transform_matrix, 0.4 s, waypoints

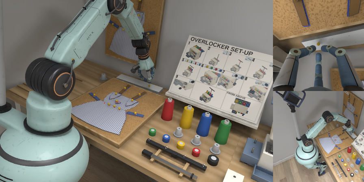R 611 -61 52, 28 -17 -94, 72 69 9, 18, tips 0 -17 146, 14 9 147, -14 9 146. Base. Camera -525 -574 668, 78 40 -49, 50 -86 9
matrix: -0.639 0.715 0.283 0.611 0.702 0.693 -0.166 -0.061 -0.315 0.093 -0.944 0.052; gripper: 0.018; thumb: 0.000 -0.017 0.146; index: 0.014 0.009 0.147; middle: -0.014 0.009 0.146
base: 0.000 0.000 0.000

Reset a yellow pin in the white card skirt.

matrix: -0.342 0.929 0.142 0.614 0.931 0.356 -0.084 -0.063 -0.129 0.103 -0.986 0.047; thumb: 0.000 -0.017 0.147; index: 0.014 0.009 0.146; middle: -0.014 0.009 0.147
